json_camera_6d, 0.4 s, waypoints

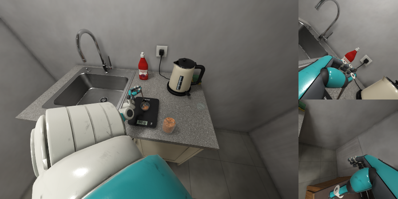R 398 117 64, 0 65 76, 84 -41 35, 63, tips 10 -8 81, 14 69 82, 3 70 83, -8 70 80, -19 69 68. L -52 -64 548, 77 -58 27, 62 56 -55, 0, tips 11 -26 81, 14 -35 83, 3 -33 83, -7 -31 79, -17 -30 72. Head 54 49. Camera 542, 0 -65 -76
{"right": {"position": [0.398, 0.117, 0.064], "rotation": [-0.539, -0.643, 0.544, 0.843, -0.412, 0.347], "gripper": 0.063, "thumb": [0.010, -0.008, 0.081], "index": [0.014, 0.069, 0.082], "middle": [0.003, 0.070, 0.083], "ring": [-0.008, 0.070, 0.080], "little": [-0.019, 0.069, 0.068]}, "left": {"position": [-0.052, -0.064, 0.548], "rotation": [-0.166, -0.597, -0.785, 0.616, 0.559, -0.555], "gripper": 0.000, "thumb": [0.011, -0.026, 0.081], "index": [0.014, -0.035, 0.083], "middle": [0.003, -0.033, 0.083], "ring": [-0.007, -0.031, 0.079], "little": [-0.017, -0.030, 0.072]}, "head": [0.935, 0.862]}

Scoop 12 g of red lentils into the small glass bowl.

{"right": {"position": [0.398, 0.116, 0.064], "rotation": [-0.539, -0.643, 0.544, 0.843, -0.412, 0.347], "gripper": 0.063, "thumb": [0.010, -0.008, 0.081], "index": [0.014, 0.069, 0.082], "middle": [0.003, 0.070, 0.083], "ring": [-0.008, 0.070, 0.080], "little": [-0.019, 0.069, 0.068]}, "left": {"position": [-0.034, -0.087, 0.494], "rotation": [-0.174, -0.614, -0.770, 0.588, 0.562, -0.581], "gripper": 0.000, "thumb": [0.011, -0.036, 0.077], "index": [0.013, -0.028, 0.080], "middle": [0.003, -0.029, 0.081], "ring": [-0.007, -0.030, 0.079], "little": [-0.017, -0.030, 0.072]}, "head": [0.933, 0.862]}
